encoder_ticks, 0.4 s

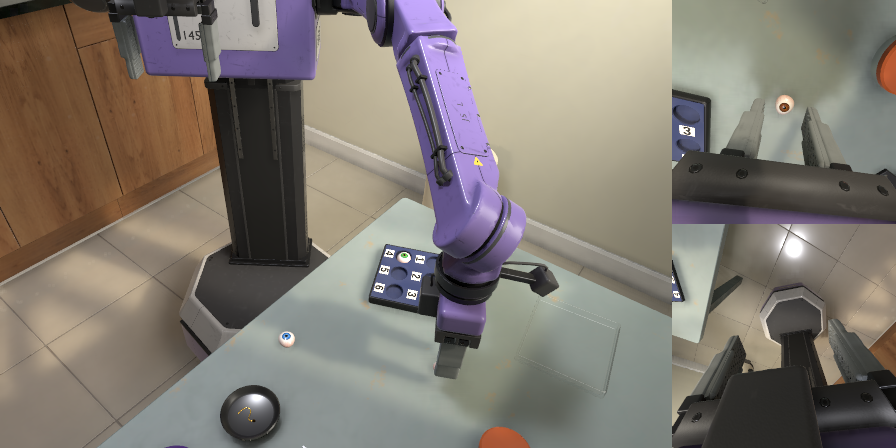R joints 145 11 60 93 116 94 -147, 424 5 1068, 0 0 -100, 0 -100 0, 94. L joints 104 12 -4 40 22 -75 -91, 657 376 798, 0 0 -100, 99 -16 0, 42. Torso joints 676. Camera 1060 244 1331, -77 -3 -63, -4 100 1
3696,2176,2730,3111,3364,3117,375,94,3227,2181,2005,2502,2295,1198,1017,42,676

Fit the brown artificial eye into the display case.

3697,2177,2730,3112,3364,3117,376,94,3186,2182,2011,2467,2295,1204,1015,42,676
